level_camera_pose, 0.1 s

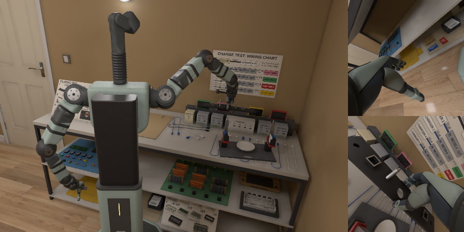R 376 583 1511, -1 100 0, 30 0 95, 47, tips 13 9 105, 20 68 105, 5 68 105, -8 35 47. L -550 1092 1226, 2 100 1, 4 1 -100, 81, tips 13 10 103, 18 -89 104, 3 -90 105, -11 -90 102. Base. Camera 1620, 1 40 92, 100 -3 0
R594646628499600500530500595047t500500500i500500500m500500500r500500500 L363773556502600501504501400081t500500500i500500500m500500500r500500500 B500500500

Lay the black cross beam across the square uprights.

R605642618499600500523501597032t501520497i499490499m500490498
